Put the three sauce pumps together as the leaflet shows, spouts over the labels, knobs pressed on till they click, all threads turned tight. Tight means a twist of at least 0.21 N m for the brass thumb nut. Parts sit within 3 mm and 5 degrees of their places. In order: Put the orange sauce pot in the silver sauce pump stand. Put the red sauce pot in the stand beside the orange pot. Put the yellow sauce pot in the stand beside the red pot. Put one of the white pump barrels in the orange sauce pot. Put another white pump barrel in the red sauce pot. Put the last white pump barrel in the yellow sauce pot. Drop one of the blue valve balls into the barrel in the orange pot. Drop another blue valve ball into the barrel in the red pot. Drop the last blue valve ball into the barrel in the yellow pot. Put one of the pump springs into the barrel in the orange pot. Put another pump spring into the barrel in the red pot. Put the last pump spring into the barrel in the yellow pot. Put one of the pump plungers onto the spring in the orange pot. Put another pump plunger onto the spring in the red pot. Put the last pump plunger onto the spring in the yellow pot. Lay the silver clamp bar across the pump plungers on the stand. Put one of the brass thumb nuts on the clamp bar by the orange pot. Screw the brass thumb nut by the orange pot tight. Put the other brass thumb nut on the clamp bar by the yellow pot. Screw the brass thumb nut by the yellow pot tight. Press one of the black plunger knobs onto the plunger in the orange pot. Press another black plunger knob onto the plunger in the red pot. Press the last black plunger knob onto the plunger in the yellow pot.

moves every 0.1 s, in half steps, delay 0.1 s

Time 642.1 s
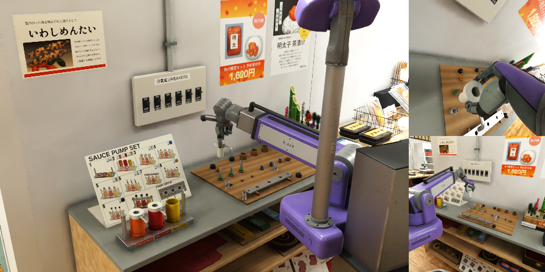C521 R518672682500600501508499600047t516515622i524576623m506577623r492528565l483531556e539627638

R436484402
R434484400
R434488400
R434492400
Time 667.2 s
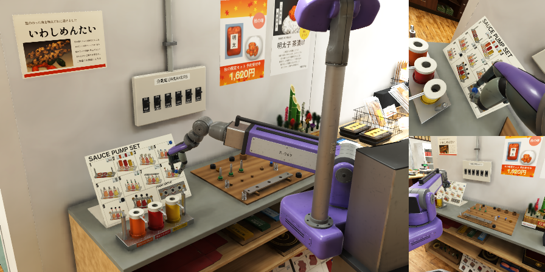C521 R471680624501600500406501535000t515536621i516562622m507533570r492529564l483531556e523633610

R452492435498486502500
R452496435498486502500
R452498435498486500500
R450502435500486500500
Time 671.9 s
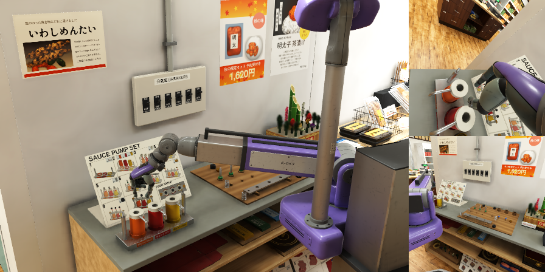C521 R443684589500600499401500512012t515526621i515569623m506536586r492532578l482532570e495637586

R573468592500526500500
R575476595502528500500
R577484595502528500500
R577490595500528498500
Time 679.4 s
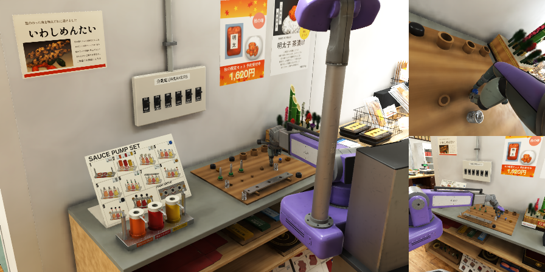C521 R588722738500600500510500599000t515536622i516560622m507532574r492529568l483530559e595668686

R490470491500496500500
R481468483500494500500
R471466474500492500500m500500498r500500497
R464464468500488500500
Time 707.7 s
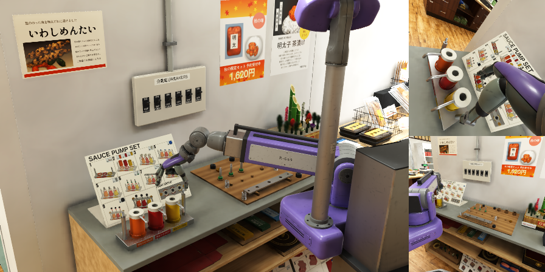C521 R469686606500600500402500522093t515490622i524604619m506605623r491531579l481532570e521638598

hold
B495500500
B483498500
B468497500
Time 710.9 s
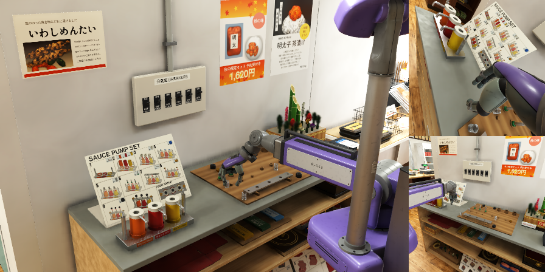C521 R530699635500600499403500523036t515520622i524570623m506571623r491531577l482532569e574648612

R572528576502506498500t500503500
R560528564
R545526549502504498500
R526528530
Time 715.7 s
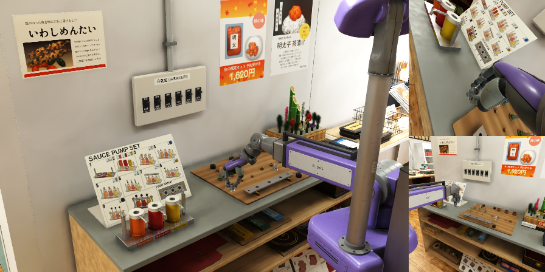C521 R531704642501600500403501526012t515533621i524560622m505560622r492528566l484531557e573651617

R410454433
R406464430498498502500
R404472430
R404476430500498502500
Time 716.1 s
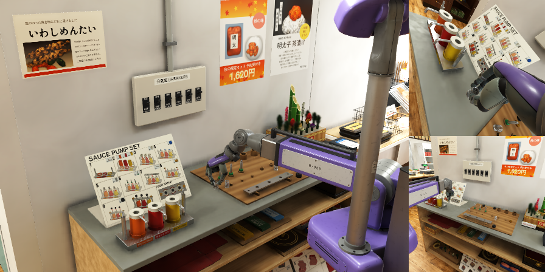C521 R510694627501600500403500525012t515533621i524560622m505560622r492528565l484531557e557644607

R404474430500498502500
R404474430
R404476432500498502500
R400482436500498502500
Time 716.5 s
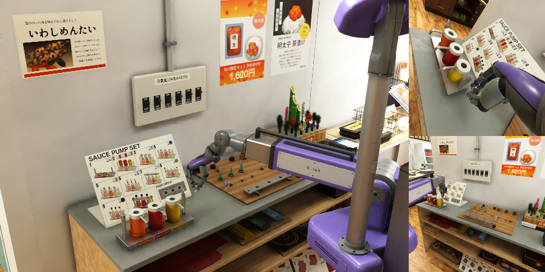C521 R491689613500600500403500524012t515533621i524560622m505560622r492528565l484531557e540640597

R397486438
R395490438498498502500
R395490438
R397494440500498502500
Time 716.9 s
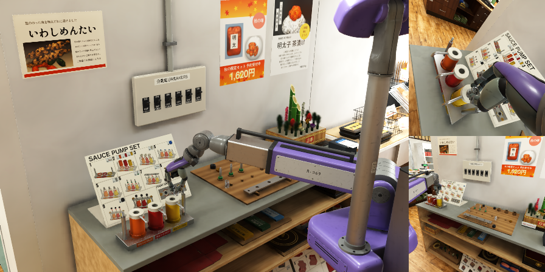C521 R470687600500600500403500523012t515533621i524560622m505560622r492528565l484531557e521638588

R395494440500498502500
R399498440
R407500444500498502500
R426506456
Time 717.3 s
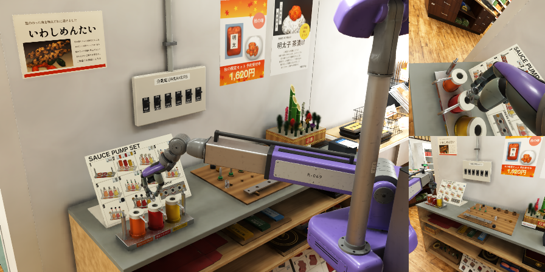C521 R452686590501600500402501522012t515533621i524560622m505560622r492528565l484531557e501637579

R448510469
R473520484
R490528493
R500522500500498500500
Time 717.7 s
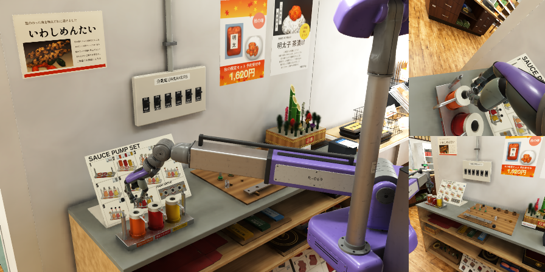C521 R437688581500600500402500521012t515533621i524560622m505560622r492528565l484531557e490639574

hold
hold
hold
R504500502
R504504502
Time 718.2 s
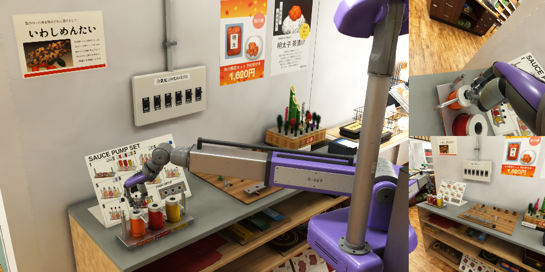C521 R437692581500600500402500520012t515533621i524560622m505560622r492528565l484531557e490642574

R504508504t503520492i497489497r500501498
R502510502
R502510500
R502510500
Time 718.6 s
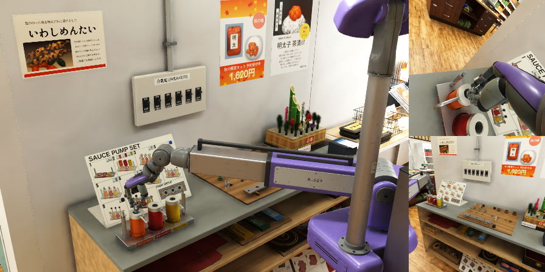C521 R437693582500600500402500520012t515533621i523560622m505560622r492528565l484531557e490643574

R502498500
hold
hold
hold
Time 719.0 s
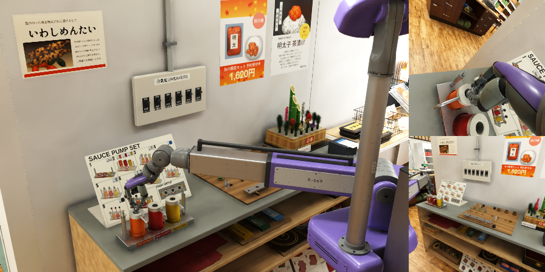C521 R437694582500600500402500520012t515532622i523560622m505559622r492529565l484531557e490644574

hold
hold
Rt502520492m500491496
hold
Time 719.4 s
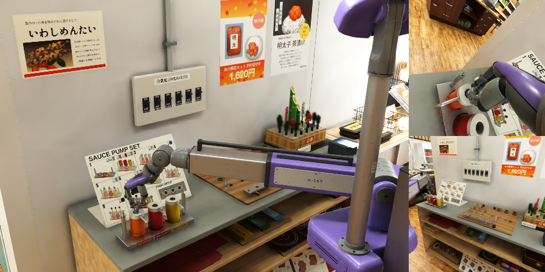C521 R437694582500600500402500520012t515532622i523560622m505559622r492529565l484531557e490644574

hold
hold
R502500500
hold
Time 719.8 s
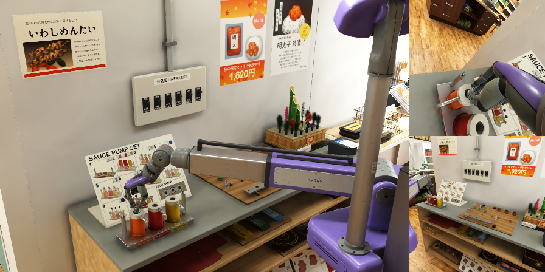C521 R437694582500600500402500520012t515532622i523560622m505559622r492529565l484531557e490644574

hold
hold
hold
R502496500
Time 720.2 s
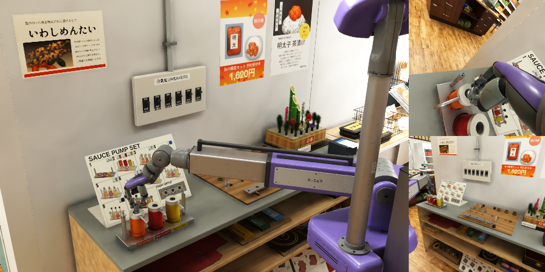C521 R437694582500600500402500520012t515532622i523560622m505559622r492529565l484531557e490644574

Rt501520492
R500496502
R502494502
R504494502
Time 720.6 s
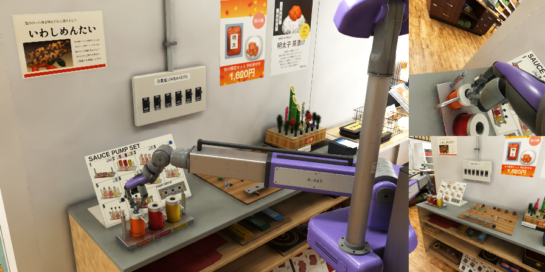C521 R437694582500600500402500520012t514532622i523560622m505559622r492529565l484531557e490644574

hold
R504500500
hold
R502502500
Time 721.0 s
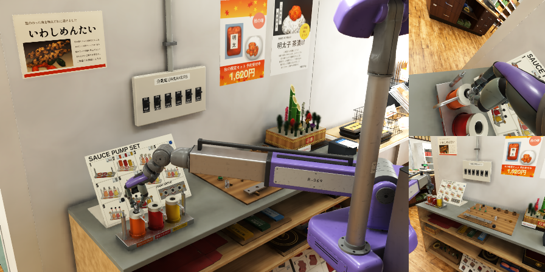C521 R437693582500600500402500520012t514533621i523559622m505560622r492529565l484531557e490643575

hold
hold
R502502498
R502500498
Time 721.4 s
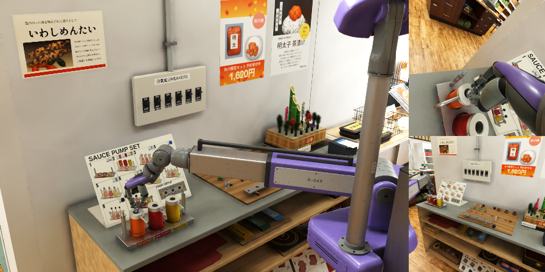C521 R437694582500600500402500520012t514532621i523559622m505560622r492529565l484531557e490644575

R502496496
hold
hold
R502494500
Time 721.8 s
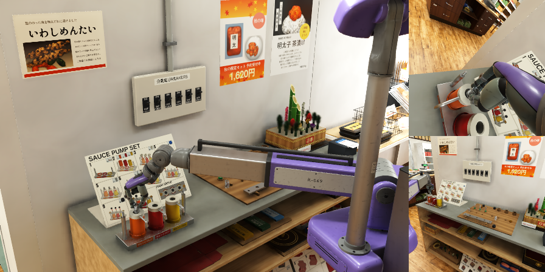C521 R437693582500600500402500520012t513533621i523559622m505560622r492529565l484531557e490644574

R500494500
R500498500
hold
R502500500
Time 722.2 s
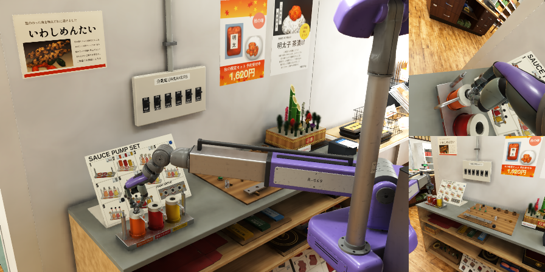C521 R437693582500600500402500520012t513533621i523559622m505560622r492529565l484531557e490643574

R502500500
hold
R502500500
R502500500
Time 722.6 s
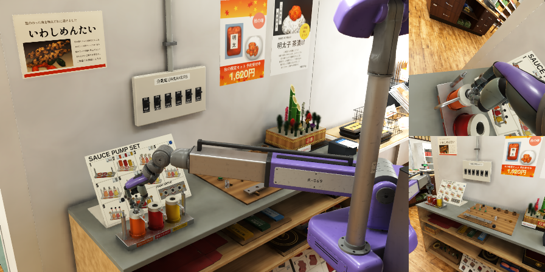C521 R437694582500600500402500520012t513533621i523559622m505560622r492529565l484531557e490644574

R502502500
hold
R502502500
hold
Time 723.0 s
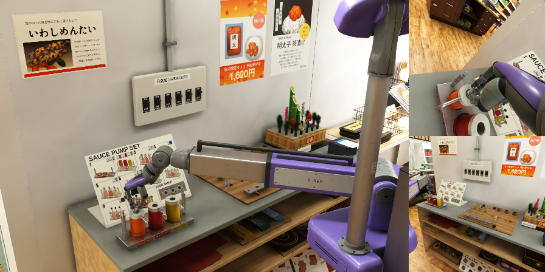C521 R437694581500600500402500520012t513533621i523559622m505560622r492529565l484531557e490644574

R502500500
R502500500
R502502500
Rt504520493
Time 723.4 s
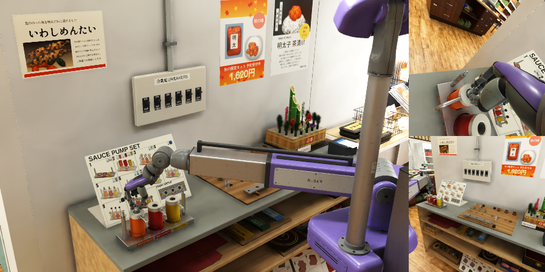C521 R437695582500600500402500520012t513533621i523559622m505560622r492529565l484531557e490645574

R502500500
R502500500
hold
R502500500
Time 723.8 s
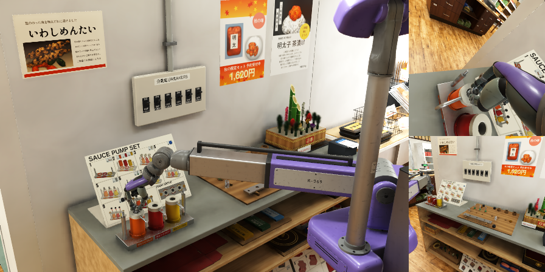C521 R437696582500600500402500520012t514532622i523559622m505559622r492529565l484531557e490645574

R502500500
R502502500t503521492m500492497
hold
R504500500
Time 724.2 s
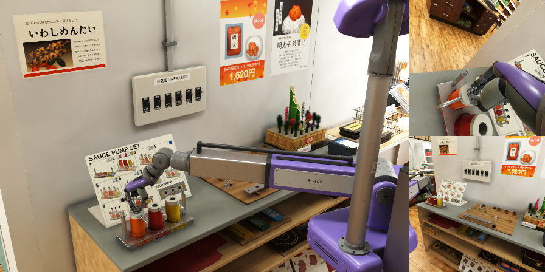C521 R437696582500600500402500520012t514532622i523559622m505560623r492529565l484531557e490646574

R504500500
R502500500
R502500500
R502500498
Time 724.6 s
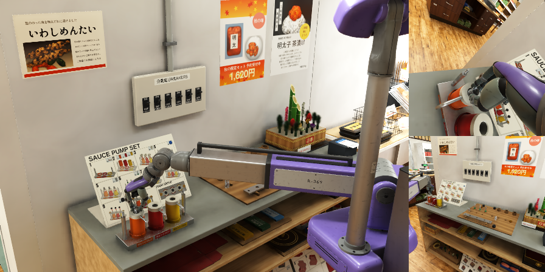C521 R437697582500600500402500520012t514532622i523559622m505560623r492529565l484531557e490646574

R502502498
hold
R502500500
R502500500
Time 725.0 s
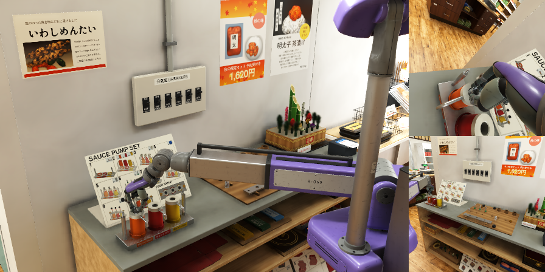C521 R437697581500600500402500520012t514532622i523559622m505560623r492529565l484531557e490647574

R502502500
hold
R502500500
R502502500
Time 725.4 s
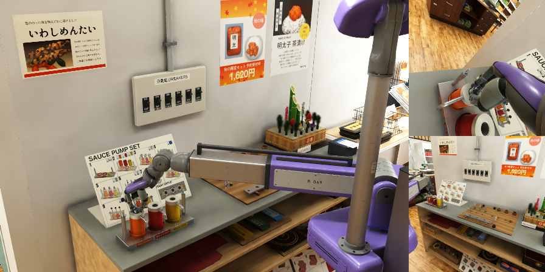C521 R437698581500600500402500520012t514532622i523559622m505560623r492529565l484531557e490647574

hold
R502504502
R502502502
R502502500498500498500
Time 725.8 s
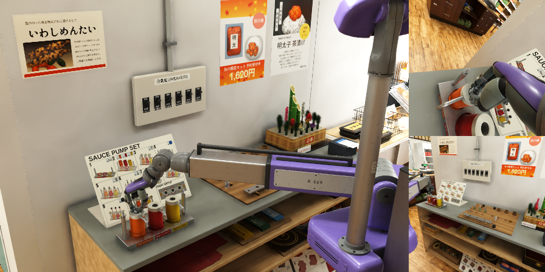C521 R437698581500600500402500520012t514532622i523559622m505560623r492529565l484531557e490647574

R502500500
R502500500498502498500
R502498500500500500500
hold
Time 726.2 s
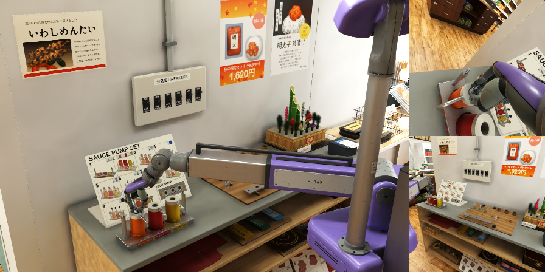C521 R437698581502600499402502521012t514532622i523559622m505560623r492529565l484531557e489647574

hold
hold
hold
Rt502516494i499492498m500493497
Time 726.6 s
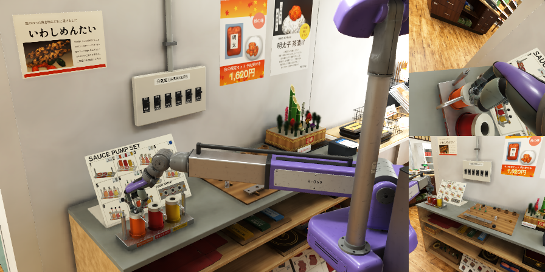C521 R437698581502600499402502520012t514532622i523559622m505560623r492529565l484531557e489647574

R502500500t501505498i500497499m500498499r500500499l500500501
Rt500499500i500501500m500501500r500500501l500500501
R502498500r499500500l501500500
R502494500i499501500m500501500r500500499l501500500
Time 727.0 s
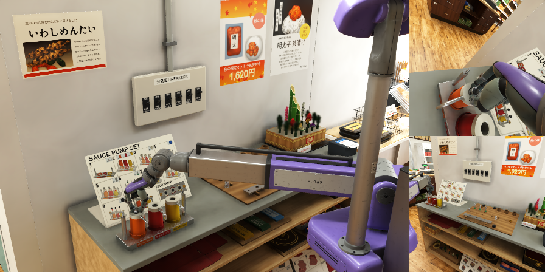C521 R437698581501600499402502520014t514531622i523560622m505560623r492529565l483531557e489647574

R502488500t500499500i500501500m500502500r500500499
R502478500t500497500i500503500m500503500
R502474500t501494500i500509501m500508500r500500503l500500502
R502480500t501492500i500511500m500510500r499501505l499500508
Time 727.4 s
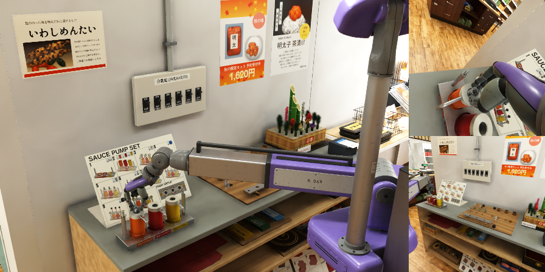C521 R437696581502600499402502520018t514529622i523562623m505563623r493529565l484531556e489646574

Rt501495500i501508500m501508500r499501505l499500507
Rl499502510
Rr500501503
Rr500501503
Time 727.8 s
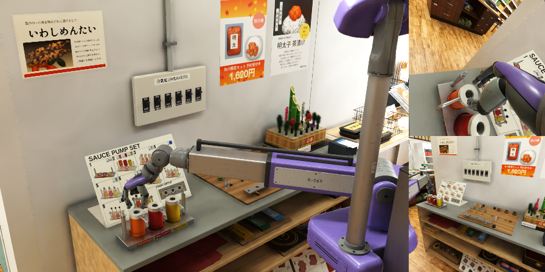C521 R437694581502600499402502520034t515523622i524572623m506572623r492530571l482531565e489644574

R508494504r500501503l501501504
R517486515500504500500r499501503
R532480534500508500500r499501503l500501502
R549480553500510502500
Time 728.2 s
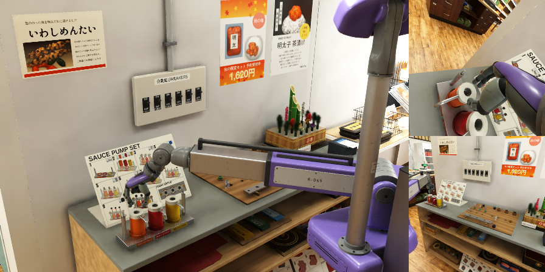C521 R438693583502600499402502521035t515522622i524572623m506572623r492531576l482532569e490643575

R564482570500512502500r500500501l501500501
R573484582500516500500l501500501
R579488587500518500500
R579490589502518500500
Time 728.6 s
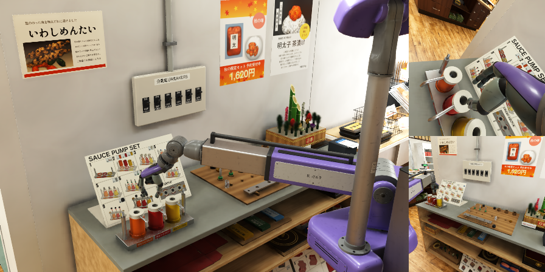C521 R451689597501600499405501531035t515522622i524572623m506572623r491532578l481532571e501640584

R579492587502518500500
R579494589500518498500
R581498589500518498500
R581504589502518500500
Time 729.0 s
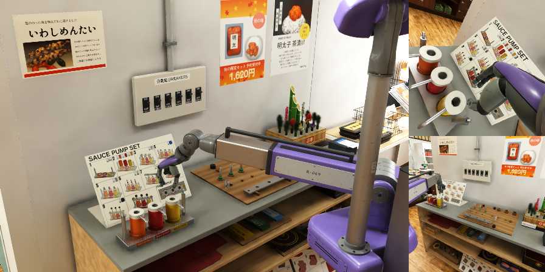C521 R467688615500600499409501542035t515522622i524572623m506572623r491532578l481532571e515639595

R581508587502518500500
R583512585500518500500
R583512585500516498500
R583512585502516498500
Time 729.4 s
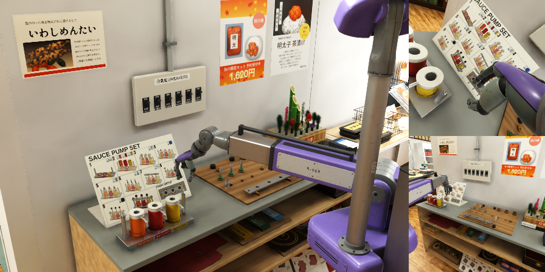C521 R482691632500600499415500553035t515522622i524572623m506572623r491532578l481532571e528641607

R581512585502518500500
R581514585502518500500
R583518585502518500500
R581522583502518498500
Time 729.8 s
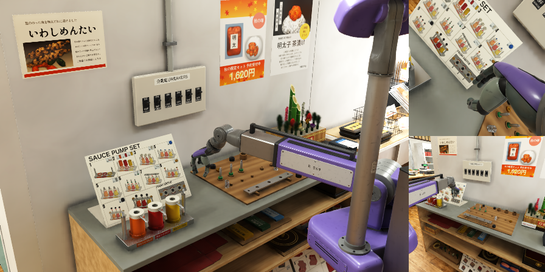C521 R498694649500600499422500562035t515522622i524572623m506572623r491532578l481532571e541644618

R581526583500518500500
R579526583500518500500
R579528583502518500500
R577530581502516498500
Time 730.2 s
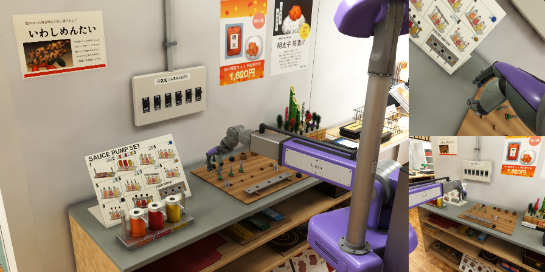C521 R514699665499600499430500571035t515522622i524572623m506572623r491532578l481532571e552648629

R568530572502514498500
R555528557502512500500
R538530538500510500500
R521530519
